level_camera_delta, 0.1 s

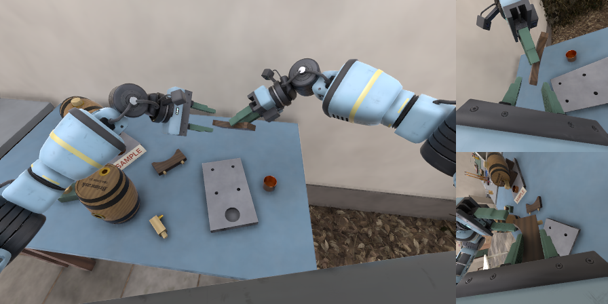R 27 395 438, -78 62 -7, 51 70 50, 32. L -52 380 431, 78 54 32, -14 64 -75, 42. Base. Camera 592, 0 77 64, 100 0 0

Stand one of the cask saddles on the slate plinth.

R500500500500500500490 L516513506501500500500 B500500500
